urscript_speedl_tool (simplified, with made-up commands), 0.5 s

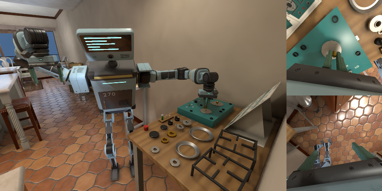R -493 147 649, 0 100 0, -98 0 -21, 110. L 431 401 819, -1 100 -1, -98 -1 20, 14. Base. Camera 1343, -1 35 94, 100 2 0

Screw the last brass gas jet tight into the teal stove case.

right: speedl(in_tool([0.000, 0.000, 0.000, 0.00, 0.00, 0.00]), a=5)
right: rq_move(0)
left: speedl(in_tool([-0.010, -0.015, 0.009, 0.01, 0.00, -0.04]), a=5)
left: rq_move(255)
set_base([0.000, 0.000, 0.000])
